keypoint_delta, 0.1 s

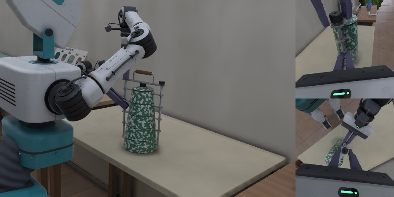R -78 274 1439, 0 100 0, -1 0 100, 32. L -76 412 1438, 77 57 -28, -35 0 -94, 8. Base. Camera 588, 1 25 97, 100 -6 0

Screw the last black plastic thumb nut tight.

R500500500500500531500500468 L500500500503500507497500492 B500500500
